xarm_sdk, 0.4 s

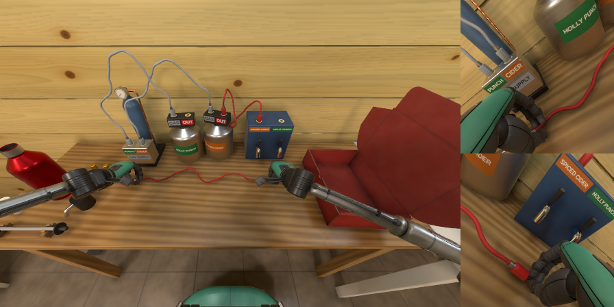R 504 -173 16, 18 -1 -98, 98 -1 18, 0, tips 15 41 123, 23 57 125, 6 55 124, -10 41 60, -21 40 55. L 505 376 16, 18 -2 -98, -98 0 -18, 7, tips 15 -37 124, 23 -58 124, 6 -60 125, -10 -41 61, -22 -40 55. Base. Head 0 38. Camera 129 0 524, 72 0 -69, 0 -100 0
right.set_servo_cartesian([503.9, -172.9, 16.0, 169.9, 0.5, 89.5])
right.set_gripper_position(0)
right.move_thumb(15.1, 41.2, 123.1)
right.move_index(23.4, 56.8, 125.2)
right.move_middle(6.4, 55.1, 124.0)
right.move_ring(-10.3, 41.0, 60.0)
right.move_little(-21.3, 39.8, 54.8)
left.set_servo_cartesian([505.0, 376.1, 16.2, -169.4, -1.0, -90.0])
left.set_gripper_position(59)
left.move_thumb(15.4, -37.1, 123.5)
left.move_index(23.2, -57.5, 124.1)
left.move_middle(6.5, -60.1, 124.9)
left.move_ring(-10.1, -40.7, 61.5)
left.move_little(-21.7, -40.2, 55.4)
base.move(0.0, 0.0, 0.0)
head.move(0.0, 38.0)

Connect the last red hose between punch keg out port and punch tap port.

right.set_servo_cartesian([504.5, -172.4, 14.8, 169.8, 0.6, 89.6])
right.set_gripper_position(115)
right.move_thumb(15.1, 30.9, 123.5)
right.move_index(23.5, 64.9, 125.4)
right.move_middle(6.4, 63.7, 124.6)
right.move_ring(-10.3, 41.0, 60.9)
right.move_little(-20.8, 39.8, 55.1)
left.set_servo_cartesian([504.8, 375.7, 11.7, -169.7, -1.0, -89.9])
left.set_gripper_position(475)
left.move_thumb(15.3, -8.9, 123.7)
left.move_index(23.7, -78.3, 125.4)
left.move_middle(6.5, -78.0, 125.5)
left.move_ring(-10.1, -39.9, 65.7)
left.move_little(-21.8, -40.2, 57.9)
base.move(0.1, -0.1, 0.0)
head.move(0.1, 38.0)
